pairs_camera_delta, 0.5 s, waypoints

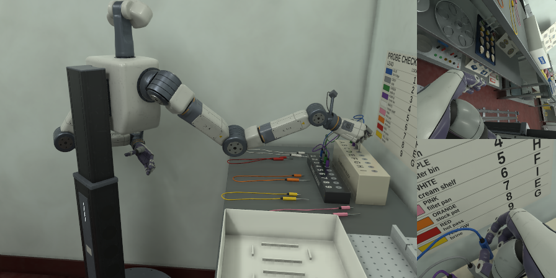R 593 -10 1384, 60 39 70, 70 17 -69, 3, tips 19 34 106, 20 57 108, 6 46 62, -10 44 55, -22 43 51. L -302 97 1556, -24 33 -91, -87 -50 5, 96, tips 15 12 123, 21 -106 124, 4 -106 125, -13 -107 122, -28 -104 102. Base. Camera 591, 1 -95 -31

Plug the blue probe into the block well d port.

R: position x=+0 y=+15 z=+5 rotation rx=-0.3 ry=-0.2 rz=+0.1 grip=-3 thumb thumb_x=+1 thumb_y=+9 thumb_z=-5 index index_x=+1 index_y=-8 index_z=-4 middle middle_x=+0 middle_y=-1 middle_z=+1 ring ring_x=+0 ring_y=+0 ring_z=+0 little little_x=+0 little_y=+0 little_z=+0 | L: position x=+0 y=+0 z=+0 rotation rx=+0.3 ry=-0.1 rz=+0.2 | base forward=+0 left=+0 turn_left=+0.0
